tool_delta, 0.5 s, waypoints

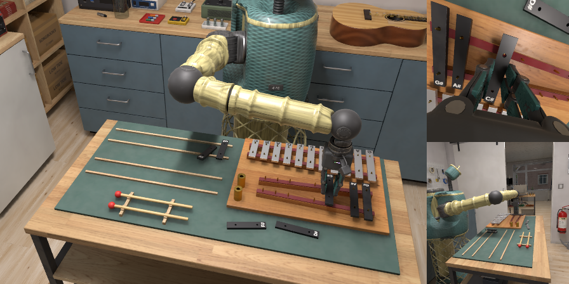R 365 885 926, 0 100 0, -97 0 23, 23. Base. Camera 977, 0 61 79, 100 -1 0

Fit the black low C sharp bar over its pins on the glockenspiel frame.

R501501504500500500491 B500500500
